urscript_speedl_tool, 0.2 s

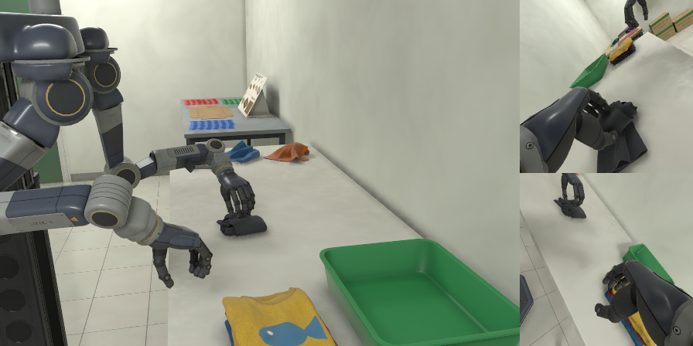R -160 460 772, 7 100 6, 74 -9 67, 41, tips 15 19 124, 21 75 125, 4 75 125, -12 76 122, -27 78 110. L -79 532 1241, 18 93 -33, -45 37 81, 42, tips 15 -18 125, 21 -75 126, 4 -76 125, -13 -75 122, -27 -77 109. Base. Camera 1377, 0 31 95, 100 1 0

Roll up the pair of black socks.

speedl(in_tool([0.000, 0.000, 0.000, 0.00, 0.00, 0.00]), a=5) # right
rq_move(144) # right
set_thumb([0.000, 0.000, 0.000]) # right
set_index([0.000, 0.000, 0.000]) # right
set_middle([0.000, 0.000, 0.000]) # right
set_ring([0.000, 0.000, 0.000]) # right
set_little([0.000, 0.000, 0.000]) # right
speedl(in_tool([0.002, 0.030, -0.009, -0.43, -0.03, -0.04]), a=5) # left
rq_move(144) # left
set_thumb([0.000, 0.000, 0.000]) # left
set_index([0.000, 0.000, 0.000]) # left
set_middle([0.000, 0.000, 0.000]) # left
set_ring([0.000, 0.000, 0.000]) # left
set_little([0.000, 0.000, 0.000]) # left
set_base([0.000, 0.000, 0.00])
